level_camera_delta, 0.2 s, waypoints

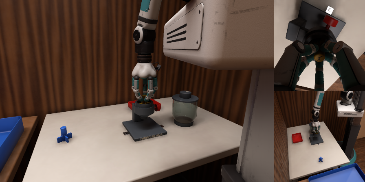R 29 205 665, 0 100 0, -14 0 -99, 16, tips 0 -16 146, 16 -5 146, 10 13 147, -9 13 147, -15 -5 147. Base. Camera 360, 0 26 97, 100 1 0

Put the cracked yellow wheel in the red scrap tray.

R500479501500500500486t500509495i486505492m490486490r509487491l516506490 B500500500
